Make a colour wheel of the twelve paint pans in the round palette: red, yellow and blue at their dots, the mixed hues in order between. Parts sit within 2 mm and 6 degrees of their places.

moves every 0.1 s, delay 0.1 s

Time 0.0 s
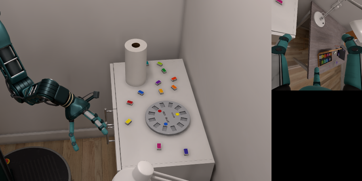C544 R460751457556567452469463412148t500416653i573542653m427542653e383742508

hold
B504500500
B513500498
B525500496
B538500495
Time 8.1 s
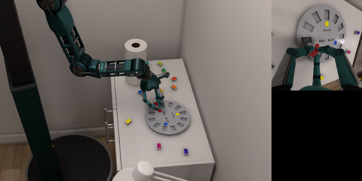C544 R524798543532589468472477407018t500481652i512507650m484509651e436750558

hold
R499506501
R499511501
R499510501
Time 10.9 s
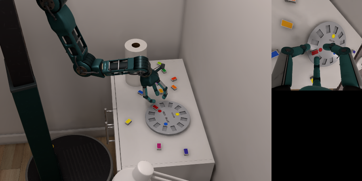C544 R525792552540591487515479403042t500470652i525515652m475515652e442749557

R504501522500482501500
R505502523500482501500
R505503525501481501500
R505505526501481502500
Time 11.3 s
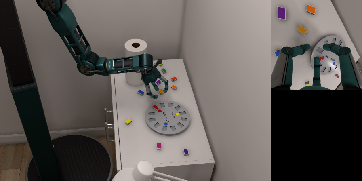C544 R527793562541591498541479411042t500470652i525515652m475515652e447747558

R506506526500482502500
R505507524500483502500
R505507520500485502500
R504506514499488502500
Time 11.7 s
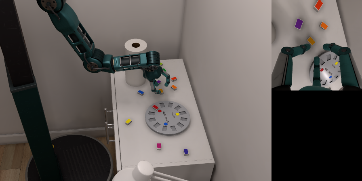C544 R529795573538592509563481425042t500470652i525515652m475515652e453744560

R503505509499491501500
R501503505500495500500
R500501501
hold
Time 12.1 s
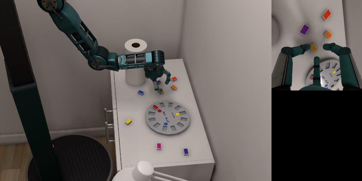C544 R530797576536593512572481433042t500470652i525515652m475515652e456743560

hold
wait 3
R501500499
hold
hold
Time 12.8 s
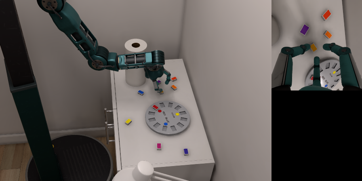C544 R530797576536593512571481432042t500470652i525515652m475515652e456743560

hold
R503510501500501500500
R506520503
R507520503500501500500
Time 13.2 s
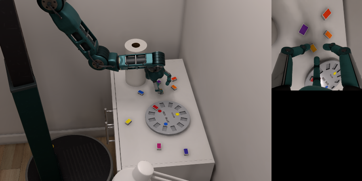C544 R531801576536593512571481432042t500470652i525515652m475515652e457742560

R506515502
R503508501
hold
hold
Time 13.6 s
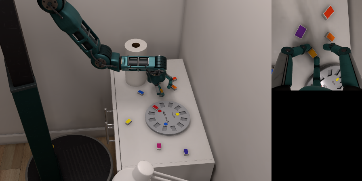C544 R533805577536593511570481431042t500471652i525515652m475515652e459741561

Rt500502500i498499500m501499500
Rt500504500i496498500m503498500
Rt500504500
Rt500504500i497498500m503498500
R500500500t500501500
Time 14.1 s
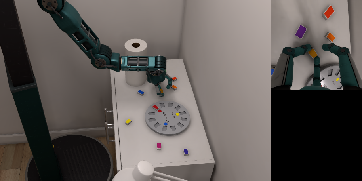C544 R533805577536593511570481431035t500474652i522513652m477513652e459741561

Rt500504499i494497498m506497498
Rt500506498i493496497m508496497
hold
Rt500507497i495497498m508496497
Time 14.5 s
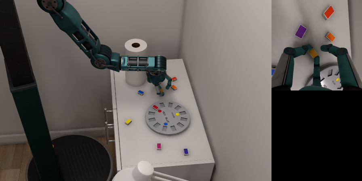C544 R533805577536593511570481431030t500475652i517510651m478512652e459741561

hold
hold
R500491500t500506498
R501483500500501500500
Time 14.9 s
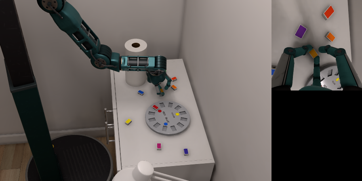C544 R533805577536593511570481431026t500476652i513507649m478512652e459741561

R502482497500505500500
R503484493501511500500
R506484488501515499500
R508485485501517499500
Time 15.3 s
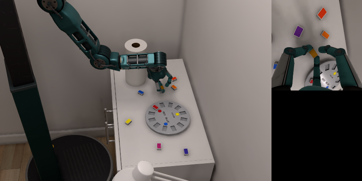C544 R534798576537593509565482426026t500476652i513507649m479512652e458742560

R509486483501518499500
R509488481501518499500
R510492479501517499500
R511496478501517499500
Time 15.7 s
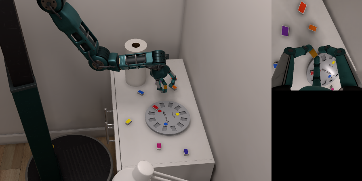C544 R538792568539592500543482412026t500476652i513507649m479512652e457742558

R512500478501518500500
R513502478500518500500
R513503478500518500500
R513504478500517501500
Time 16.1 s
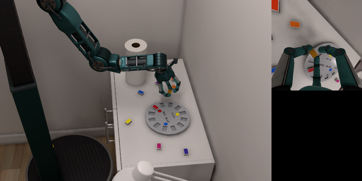C544 R543792557538592490516483403026t500476652i513507649m479512652e459740555

R512506479500517501500
R513506480499517501500
R512507481499516501500
R511507483499515501500
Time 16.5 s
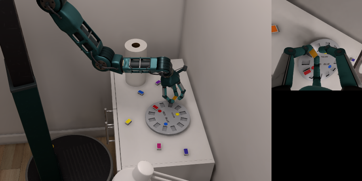C544 R548794549533593482494483402026t500476652i513507649m479512652e463738554

R507507488499512501500
R505505493499509500500
R502503497
hold
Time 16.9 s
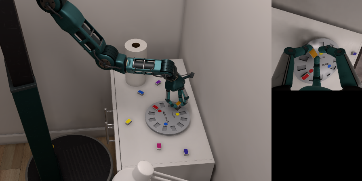C544 R552797543527593475475482405026t500476652i513507649m479512652e466735553

R500500500
hold
R500501500
R500505500
R500509500
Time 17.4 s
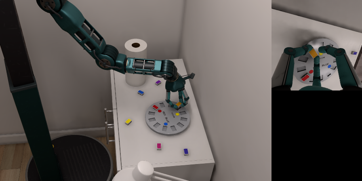C544 R552798543528593475475482405026t500476652i513507649m479512652e466735553

R500509500
R500507500t500505499m506497498
Rt500502499m502499499
Rt500499500m499500500
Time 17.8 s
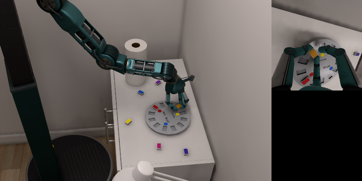C544 R552801543528593475475482405026t500476652i513507649m478512652e467735553

Ri501501500m499501500
Rt500498500i502501500m499501500
Rt500497500i503502500m498501500
Rt500496500i504502501m497502500
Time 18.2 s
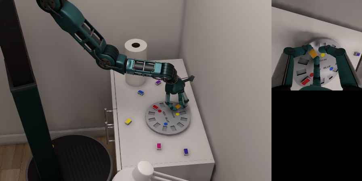C544 R552801543528593475475482405029t500475652i513508649m477514652e467735553

Rt500496500
Rt500496500i502501500
hold
hold
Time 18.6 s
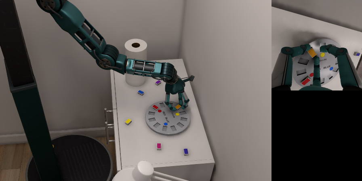C544 R552801543528593475475482405036t500470652i517510649m474515652e467735553

hold
R500492500
R499484503t500500501i507504503m501499500
R493481513505500500500i504502503
R485483525512499501500t500504499i499499500m506496498
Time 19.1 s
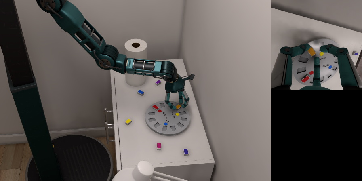C544 R551798543528593475475482405038t500469652i518511650m474515652e466736553

R478486536517499502500t500501500i502501501m499500500
R474488542519499502500t500503499i499499499m503498499
R474492544520499503500t500501501i504502502m499501502
R476496541520499504500t500502500i499500500m502499500
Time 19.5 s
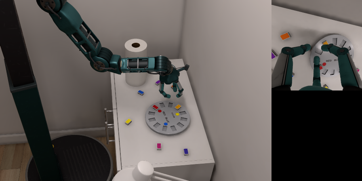C544 R543792558526596496477502403036t500472652i521512651m477514651e459741555

R479504540519498505500t500500501i503502501m499501501
R482512540519498505500
R482515539518499506500t500499500
R483513537516499505500
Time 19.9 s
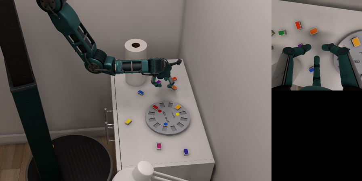C544 R533793576519595524478528407037t500473653i523513652m477513652e453744556

R486511530513499504500
R491508521510499503500
R496504510506499502500
R499502503
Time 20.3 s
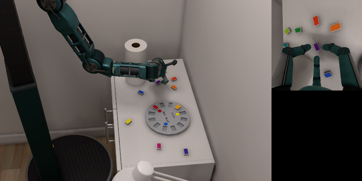C544 R527797590513590542477544413038t500472652i524514652m476514652e450745558

hold
hold
R501509505
R503518509
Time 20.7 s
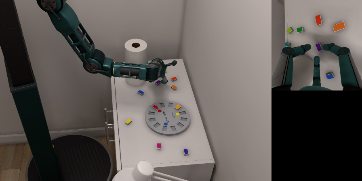C544 R527798591512589544477546414038t500472652i524514652m476514652e451745558

R503519510
R503515507
R501509504
hold
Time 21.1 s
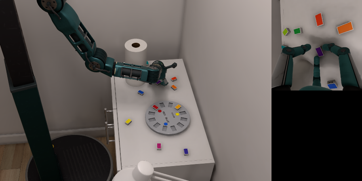C544 R528805594512589544477545414038t500472652i524514652m476514652e453744559

hold
Rt500502500i498499500m501499500
Rt500508500i494496500m503498500
Rt500505500i496498500
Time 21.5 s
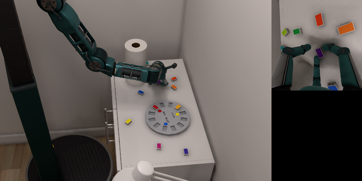C544 R528805595512589544477545414036t500473652i523513652m477513652e454744559

Rt500505500i496498500m503498500
Rt500504500i496498500m503498501
hold
Rm503498500
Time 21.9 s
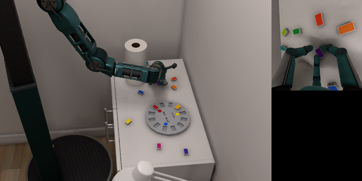C544 R528806595512589544477545414024t500481652i517510652m481511652e454744559

Rt500501499i498499499m502499499
Rt500504498i494496497m506497497
Rt500505497i492496496m507496496
Rt500505498m507496496
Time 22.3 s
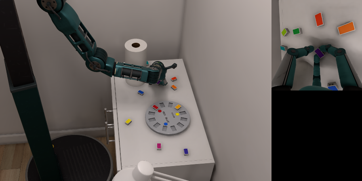C544 R528806595512589544477545414020t500484651i516509652m483510652e454744559

Ri493496497m507496497
hold
R500498500
R500491500
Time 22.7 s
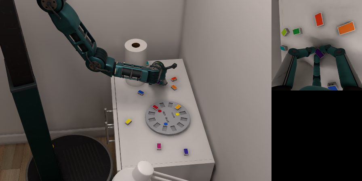C544 R528806595512589544477545414016t500488649i515509652m483510651e454744559

R500484498
R498482488498505499500
R496485476497510499500
R494486465496514499500
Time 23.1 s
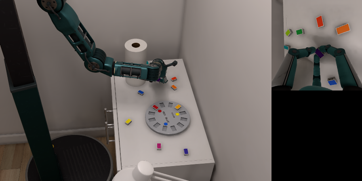C544 R528800591515590542473544414016t500488649i515509652m483510652e448746558

R494487457496516498500
R494488454497517498500
R494489453498517498500
R494489452498517498500
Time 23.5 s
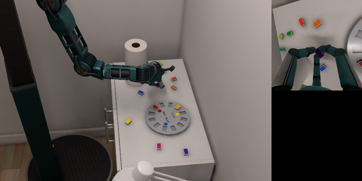C544 R525794573526591533454541421016t500488649i515509652m483510652e437750556

R493490452499517499500
R492493454500517499500
R493497456501518499500
R493504456502518500500
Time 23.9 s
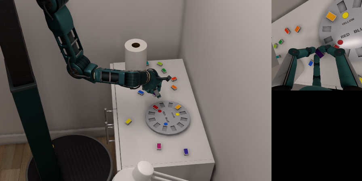C544 R523790552535590525437542435016t500488649i515509652m483510652e431751554

R494510456503517500500
R494513457503516501500
R494513460503514501500
R496511469503511500500
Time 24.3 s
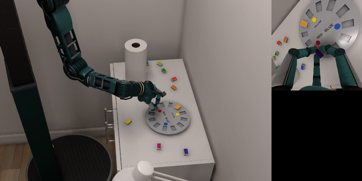C544 R520794533540590520423544455016t500488649i515509652m483510652e430751552

R497509479502508500500
R499505490501505501500
hold
hold
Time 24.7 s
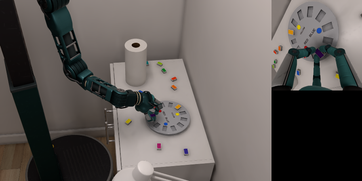C544 R519798525541589519418545465016t500488649i515509652m483510652e430751550

R500500501499500500500
hold
hold
R500505500
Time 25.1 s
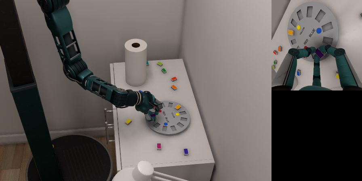C544 R519798526541589518418545464016t500488649i515509652m483510652e430751551

R500509500500499500500
R500509500
R500507499
Rt500497501i497498498m504498498
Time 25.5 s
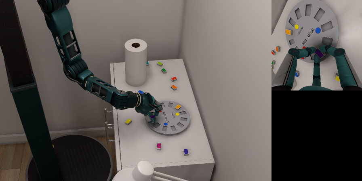C544 R519801526541589518419545463016t500488649i515509652m483510652e430751550

Rt500492502i502501500m499500500
Rt500489503i506503501m496502501
Rt500491502i506503501m496502501
hold
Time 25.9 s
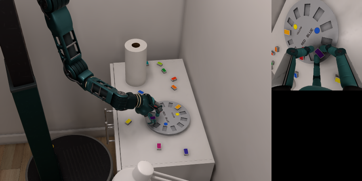C544 R519801525541589518419545463024t500481651i517510652m482511652e430751550

Ri502501500
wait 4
R499501501
hold
hold
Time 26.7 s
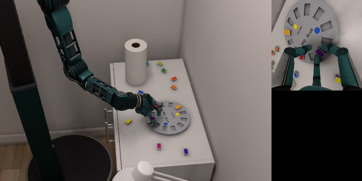C544 R519801526541589518419545463031t500476652i521512652m480512652e430751550

hold
R500492500m498501500
R499483502t500497500i503502500m495503500
R497480512497496499500t500494500i505503500m495503500
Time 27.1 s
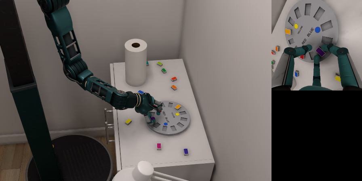C544 R519799526541589518419545463033t500476652i521512652m479512652e430751551

R493484524495492500500t500495500
R488487535494489500500
R486490542495488501500
R485496544497487501500
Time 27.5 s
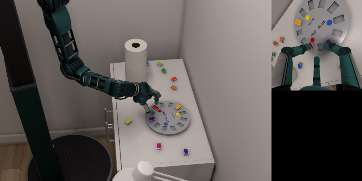C544 R515793537539590517424542451043t500470652i526515652m474515652e426752555

R485502543499485501500
R485506544501484501500
R486507543503485501500
R487507540505486501500
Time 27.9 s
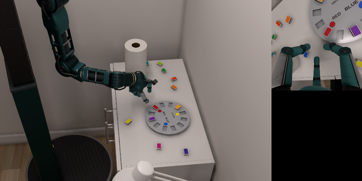C544 R508794558533591524437540433043t500470652i526515652m474515652e418753561

R488508537506488501500
R491507529505490501500
R494506520504493501500
R498503511503496500500
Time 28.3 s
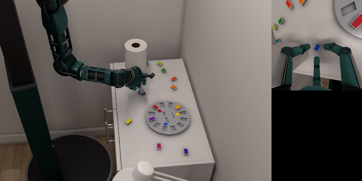C544 R503797571527590534446544428043t500470652i526515652m474515652e417753562

hold
R500500500
hold
R500502500
R503510504
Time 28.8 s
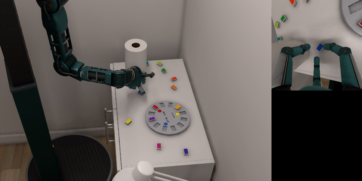C544 R503797572527589537448545428043t500470652i526515652m474515652e417753562

R506518507
R506519508
R505515506
R502508503
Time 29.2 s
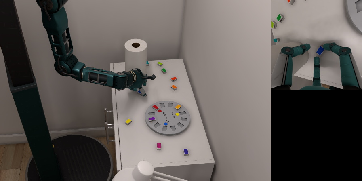C544 R505804575526589537448545428043t500470652i526515652m474515652e418753561

hold
hold
Rt500503500i498499500m502499500
Rt500505500i496498500m504498500
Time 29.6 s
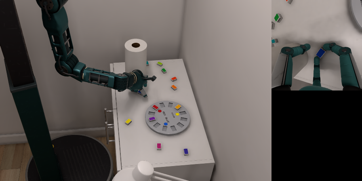C544 R505805576527589537448545428043t500470652i526515652m474515652e418753561

hold
Rt500503500i496498500m504498500
R500500500t500503499i496498499m504498499
Rt500506498i492495497m508496497
hold
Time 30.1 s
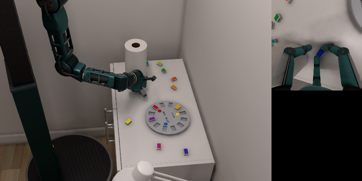C544 R505805576527589537448545428033t500477652i522513652m478513652e418753561

Rt500505499i492495497m508495497
Rt500496502i499500501m501500501
hold
Ri499499500
